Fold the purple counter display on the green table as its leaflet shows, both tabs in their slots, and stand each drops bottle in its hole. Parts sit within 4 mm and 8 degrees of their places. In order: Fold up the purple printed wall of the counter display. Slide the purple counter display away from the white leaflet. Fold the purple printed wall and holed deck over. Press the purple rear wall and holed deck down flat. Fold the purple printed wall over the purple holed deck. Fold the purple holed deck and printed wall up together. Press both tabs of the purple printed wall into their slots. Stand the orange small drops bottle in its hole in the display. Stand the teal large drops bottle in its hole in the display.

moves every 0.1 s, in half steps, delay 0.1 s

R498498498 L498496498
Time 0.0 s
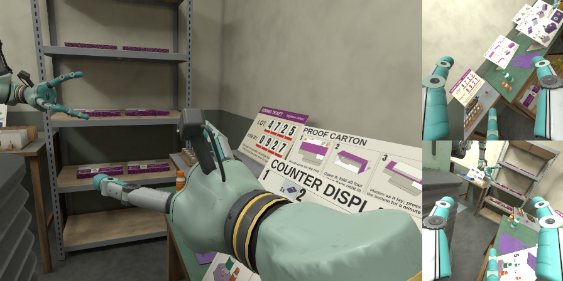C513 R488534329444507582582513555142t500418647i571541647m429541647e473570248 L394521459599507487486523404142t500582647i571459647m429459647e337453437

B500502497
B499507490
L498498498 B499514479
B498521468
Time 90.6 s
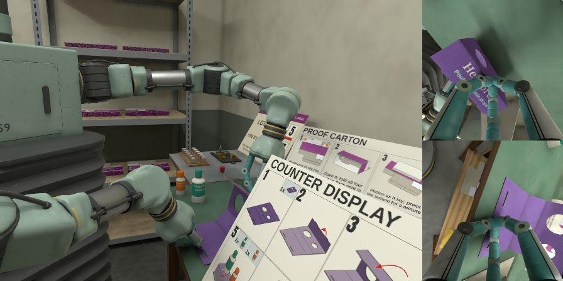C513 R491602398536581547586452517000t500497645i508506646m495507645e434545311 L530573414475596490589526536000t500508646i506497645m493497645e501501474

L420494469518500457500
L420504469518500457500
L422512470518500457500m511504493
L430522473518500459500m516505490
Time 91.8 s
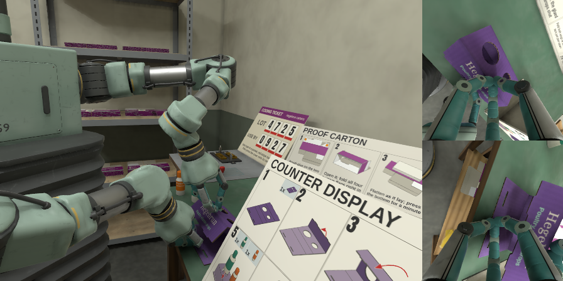C513 R491602398536581547586452517000t500497645i508506646m495507645e434545311 L504581404536592514585461535000t500508646i506498644m494497644e506497455

hold
hold
L508498503497500514500
L515494509491500529500
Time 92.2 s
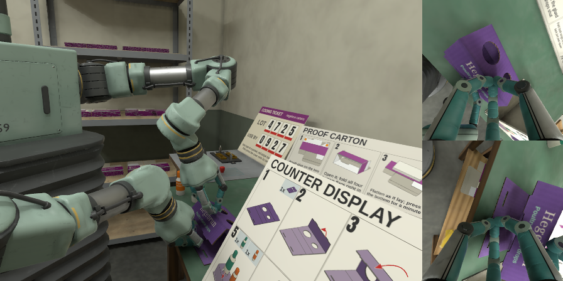C513 R491602398536581547586452517000t500497645i508506646m495507645e434545311 L504581404536592514585461535000t500508646i506497644m494497644e506497454

L524490513485500540500
L526492513482500541500
L532504514482500543500m506503497
L536516515484500544500m510504495
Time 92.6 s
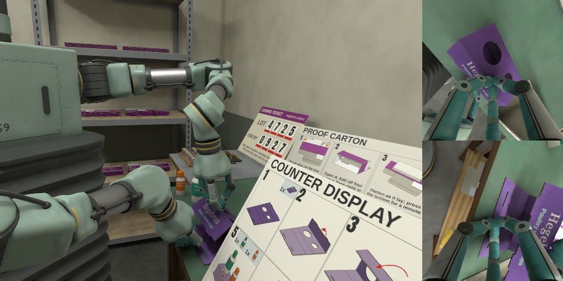C513 R491602398536581547586452517000t500497645i508506646m495507645e434545311 L507580405515599506591484537000t500508646i506497644m493497644e504499466

L538524517482500543500m514506492
L536524515482500541500
L536524515483500540500i494503497m507503496
L534520512483500538500i494502497m505502497
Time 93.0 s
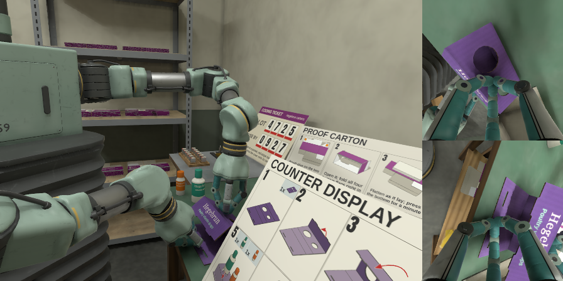C513 R491602398536581547586452517000t500497645i508506646m495507645e434545311 L513584407489599496592512537000t500508646i507498644m495498644e502504474

L532520514486500530500
L524518511490498521500m505502497
L509514506
L494508499500500502500
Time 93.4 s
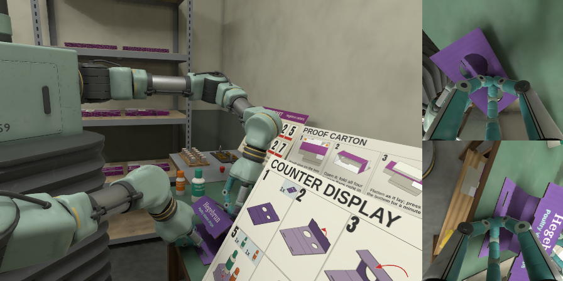C513 R491602398536581547586452517000t500497645i508506646m495507645e434545311 L518588409471595488588531536000t500508646i507497644m494497644e502508475

L483504495
L481502492
L485502495
Lt500495498
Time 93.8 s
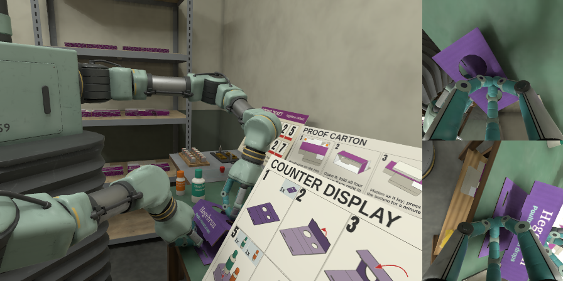C513 R491602398536581547586452517000t500497645i508506646m495507645e434545311 L517588409471595488588531536000t500508646i507497644m494497644e502509474

Lt500492497
Lt500490495
Lt500489495
Lt500495498
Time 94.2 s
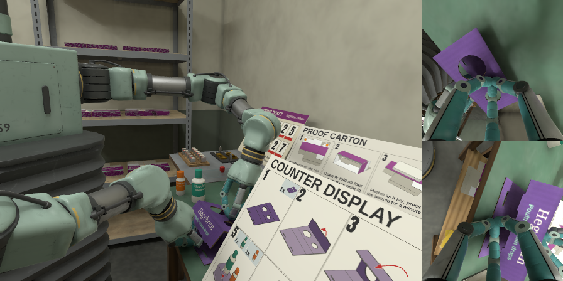C513 R491602398536581547586452517000t500497645i508506646m495507645e434545311 L517588409472595488588531536000t500506645i507496644m494496644e502509474

Lt500498499
Lt500499499
hold
L494504499t500496498
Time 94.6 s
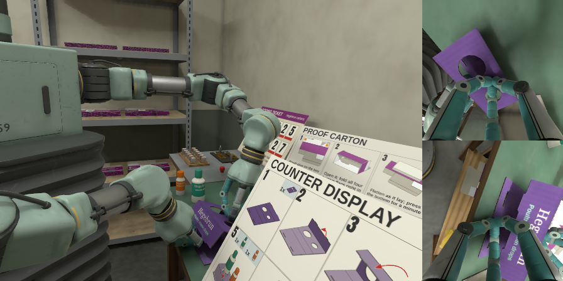C513 R491602398536581547586452517000t500497645i508506646m495507645e434545311 L516588409471595488588531536000t500506646i507496644m494496644e502509474

L492504499t500494497
L491504496t500493496
L487504496t500491495
L485502495t500490495
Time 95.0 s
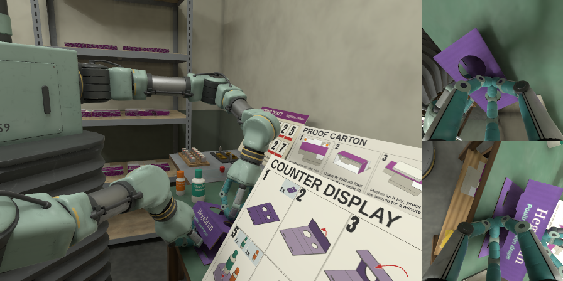C513 R491602398536581547586452517000t500497645i508506646m495507645e434545311 L516588409472595488588531536000t500506645i507496644m494495644e502509474

Ri487491491 L481502492t500490495
Rm506491495 L479500492t500491496
Rm510485491 L479500492t500492496
Rm511481488 L483502495t500492497
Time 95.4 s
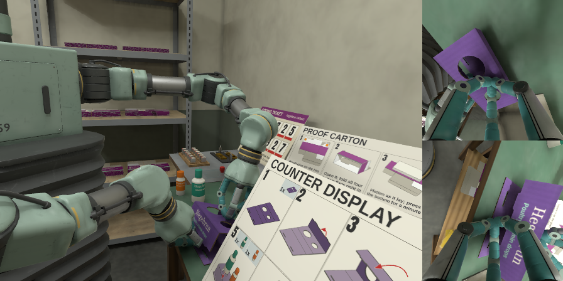C513 R491602398536581547586452517000t500497645i507505646m495507645e434545311 L514588408472595488588531536000t500504645i507495645m494495645e502509475

Rm510479487 Lt500493497
Rm510478486 Lt500496498
Rm508488493 Lt500499499
Rt500508496m506494496 Lt500500499
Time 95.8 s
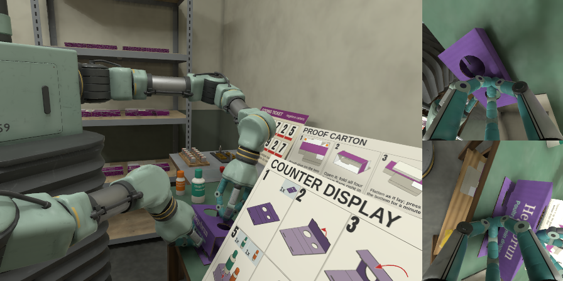C513 R491602398536580547586451517000t500495645i507504645m494504644e434545311 L513588407471595488588531536000t500504645i507495645m494494645e501509475

Rm505495497 L494502499
Rm505495497 L492504497t500498499
Rm505495497 L489504496t500497499
L487506496t500495498
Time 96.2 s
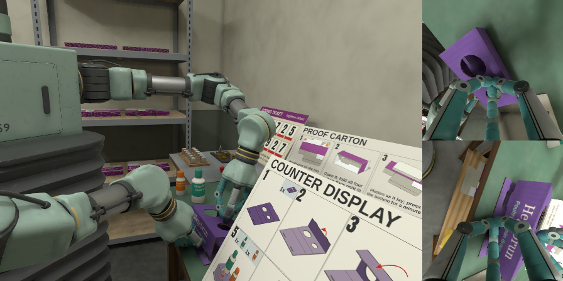C513 R491602398536581547586452517000t500496645i507505645m495506644e434545311 L512588407471595488588531536000t500506645i507496645m494495645e502509475

L485504495t500494497
L487504496t500495498
L489504496t500497499
Lt500498499
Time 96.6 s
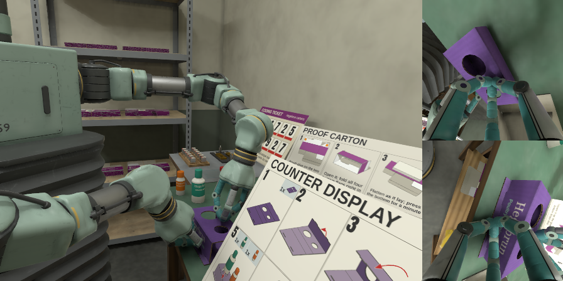C513 R491602398536581547586452517000t500496645i507505645m495506645e434545311 L511588406471595488588531536000t500506645i507495645m494495645e501509475

Rm507492495
Rm510487492 Lt500497499
Rm512484489 Lt500496498
Rm512482487 Lt500494497
Rm511481487
R498502500m508490493 Lt500495498
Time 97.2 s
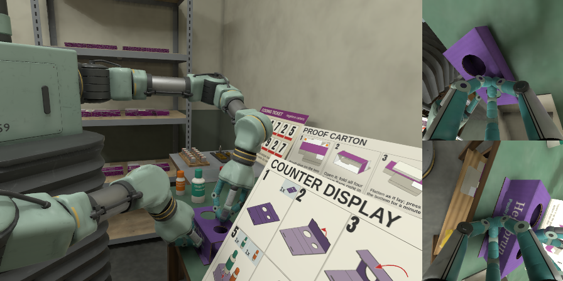C513 R491602398536581547586452517000t500496645i507504645m495505644e434545311 L511588406471595488588531536000t500505645i507495645m494495645e502510475

Rm506494496 L494502499t500498499
R500502500m505495497
R500500502m507493495
Rm511489492
Rm513486489 Lt500496499
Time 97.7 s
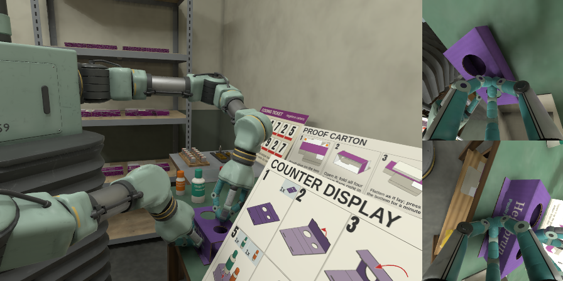C513 R491602398536581547586452517000t500496645i507504645m494505644e434545311 L511588406471595488588531536000t500506645i507495645m494495645e502510475

Rm513485488 Lt500494498
Rm513484487 Lt500493498
Rm513483487 L494504499t500494497
Rm512483487 Lt500498499
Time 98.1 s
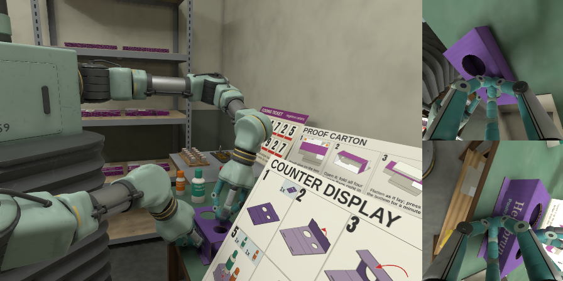C513 R491601398536581547586452517000t500495646i507504645m495504644e434544311 L511588406471595488588531536000t500505645i507495645m494495645e501510475

R498502500m512483487 Lt500499499
Ri488493492m512483487
Rm510489492
R498500500m507494496 Lt500498498
R500500502m507495496 Lt500497498
R502498502m511492493 Lt500496498
